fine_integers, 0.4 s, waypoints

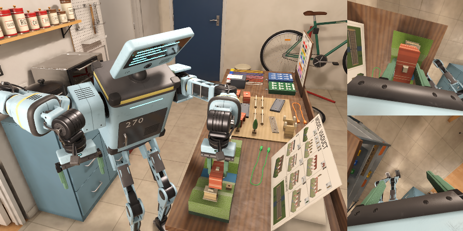R 411 -369 216, 0 0 -100, 0 -100 0, 110. L 608 44 169, 1 1 -100, -78 -62 -1, 44. Base. Camera 1127 -441 788, -75 45 -48, 54 84 -5
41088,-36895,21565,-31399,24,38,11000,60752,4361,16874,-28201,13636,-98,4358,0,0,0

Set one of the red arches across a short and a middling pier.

41134,-36895,21513,-31417,15,-6,11000,59343,4330,16563,-28199,13637,-101,3360,-14,-2,-1
